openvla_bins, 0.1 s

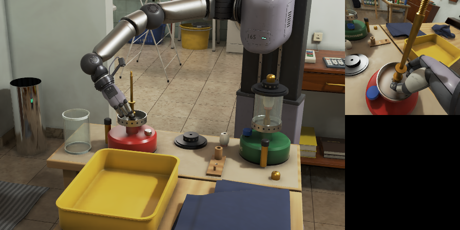R -132 -3 1607, 45 68 57, 34 46 -82, 18, tips 13 18 105, 13 61 105, 5 37 62, -8 34 55. Base. Camera 720, 2 -93 -37

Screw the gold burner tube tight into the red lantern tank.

128 128 128 128 128 128 40 128 133 128 128 123 128 128 128 128 128 128 128 128 128 128
